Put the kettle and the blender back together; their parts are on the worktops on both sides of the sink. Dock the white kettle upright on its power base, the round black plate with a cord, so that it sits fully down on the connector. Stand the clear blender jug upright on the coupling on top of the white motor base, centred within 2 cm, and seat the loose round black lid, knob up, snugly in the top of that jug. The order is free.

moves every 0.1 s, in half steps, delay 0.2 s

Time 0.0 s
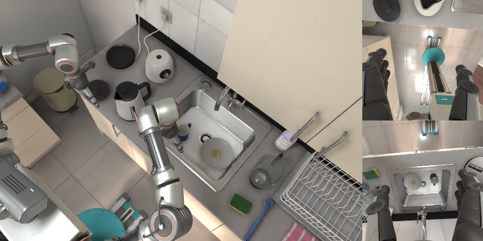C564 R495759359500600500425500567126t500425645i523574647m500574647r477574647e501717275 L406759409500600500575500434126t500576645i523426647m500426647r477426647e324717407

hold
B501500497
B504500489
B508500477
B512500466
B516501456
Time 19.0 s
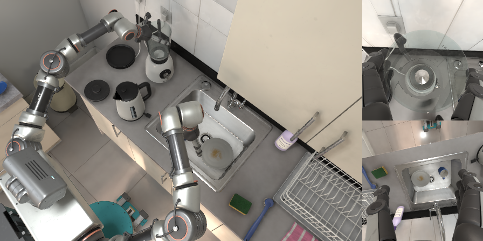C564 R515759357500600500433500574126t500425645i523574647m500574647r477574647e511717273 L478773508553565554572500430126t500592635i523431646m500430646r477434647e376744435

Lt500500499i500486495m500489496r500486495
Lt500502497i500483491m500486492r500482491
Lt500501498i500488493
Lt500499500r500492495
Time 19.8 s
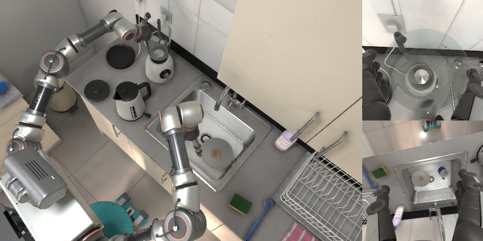C564 R515759357500600500433500574126t500425645i523574647m500574647r477574647e511717273 L477773508553565554572499430126t500592634i523413639m500414638r477414639e375744435

hold
L499496502t500497502
L498482499t500497502
L493462494
L484442483
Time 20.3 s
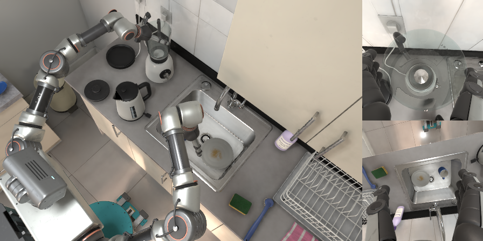C564 R515759358500600500433500574126t500425645i523574647m500574647r477574647e511717273 L477771508553565554572499430126t500589637i523413639m500413638r477414639e375744434

L471432469t500501500
L450452448499500502500t500501499e431452495
L434484431e403458497
L431506422498502501500e399476498
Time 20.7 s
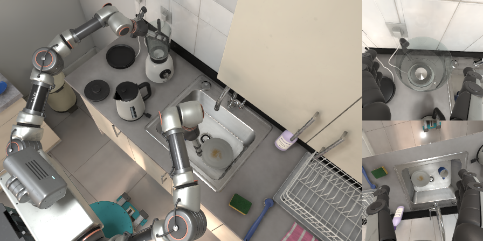C564 R515759358500600500433500574126t500425645i523574647m500574647r477574647e511717273 L473760503553565554572499430126t500588637i523413639m500413638r477414639e371738434

L436520419495506505500t500496503i500503502m500503502r500502501e409490497
L448536419493514510500i500505503m500505503r500504503
L461548418490520514500t500496503m500505503
L471558419487522515500t500498501i500501500m500500501r500500501
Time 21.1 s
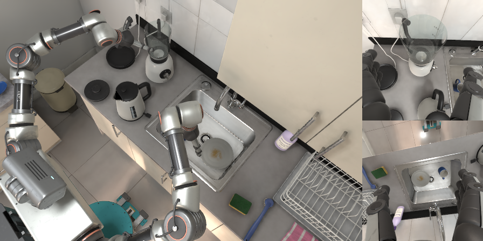C564 R514759357500600500433500574126t500425645i523574647m500574647r477574647e511717273 L458762486553567552570500428126t500587638i523414639m500414639r477414639e350732433

L476566423487524517500t500494503i500502501m500501501r500501500
L478568423487526517500t500499500i500501501m500501501r500502501
L478568423487526517500t500497502i500500501m500502501e480518505
L476570423487524515500t500494503i500502501m500504502r500504502
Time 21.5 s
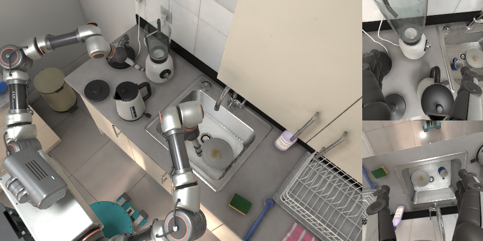C564 R515759357500600500433500574126t500425645i523574647m500574647r477574647e511717273 L450777465552577535555501416126t500582641i523418641m500417641r477417641e338737434

L475572426490518512500t500501499i500501500m500501500r500500501
L475570435493512509500
L477564443t500504498i500499500
L480548459498504501500m500499500
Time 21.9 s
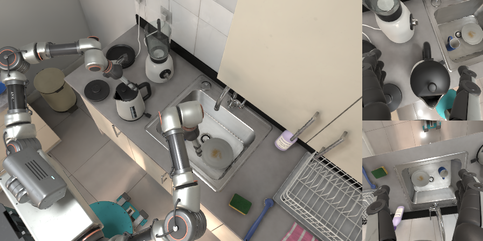C564 R515759357500600500433500574126t500425645i523574647m500574647r477574647e511717273 L445791451550583524543501410126t500580642i523419642m500419642r477418642e334740435

L485532473
L493518488
L499506498
hold
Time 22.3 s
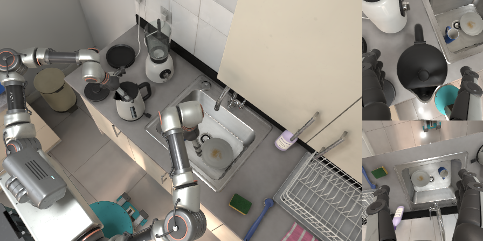C564 R514759357500600500433500574126t500425645i523574647m500574647r477574647e511717273 L441800443549584522541500409126t500584640i523418642m500418642r477418642e330744436

hold
hold
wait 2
L501502502
hold
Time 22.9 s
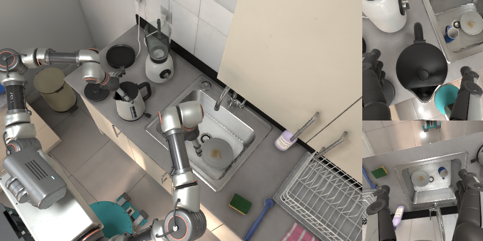C564 R514759357500600500433500574126t500425645i523574647m500574647r477574647e511717273 L441800443549584522541500409126t500584640i523418642m500418642r477418642e330745436

hold
hold
L498512499t500498501i500502501m500502501r500503501e502496499
L498528499t500495503i500504502m500504502r500505502
L501536498t500498501i500502501m500502501r500503501e505518505
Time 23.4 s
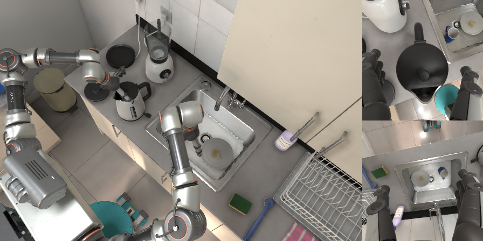C564 R515759358500600500433500574126t500425645i523574647m500574647r477574647e511717273 L442800443549584522541500409126t500584640i523418642m500418642r477418642e330745436

L500540500t500495502i500503501m500503501r500503501e502528509
L499536502t500501500i500499500m500500501r500499500e502522507
L500528500i500499500m500499500
L501514498i500499500m500499500
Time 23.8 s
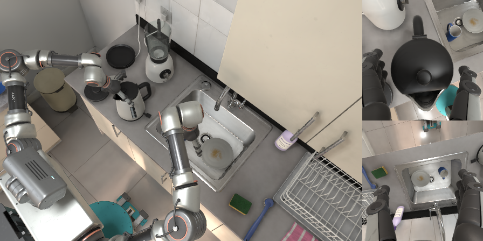C564 R515759358500600500433500574126t500425645i523574647m500574647r477574647e511717273 L442809443549584522541500409126t500579642i523421644m500421644r477422644e331749437

hold
L500500500
Lt500492503i500507503m500508503r500507503
Lt500487503i500513503m500514503r500513503
